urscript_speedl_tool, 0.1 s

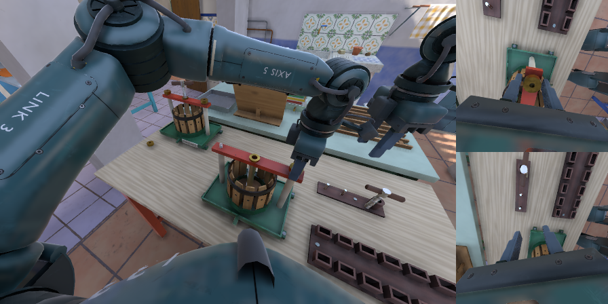R 344 238 281, 1 100 0, -12 0 -99, 44. L 172 293 252, -1 100 -1, -50 -1 -87, 40. Base. Head 7 43. Camera 508, 0 68 73, 100 0 0

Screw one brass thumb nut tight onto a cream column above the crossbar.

speedl(in_tool([0.000, 0.000, 0.000, 0.00, 0.00, 0.00]), a=5) # right
rq_move(154) # right
speedl(in_tool([0.000, 0.000, 0.000, 0.00, 0.00, -0.05]), a=5) # left
rq_move(254) # left
set_base([0.000, 0.000, 0.00])
set_head([0.00, 0.00])
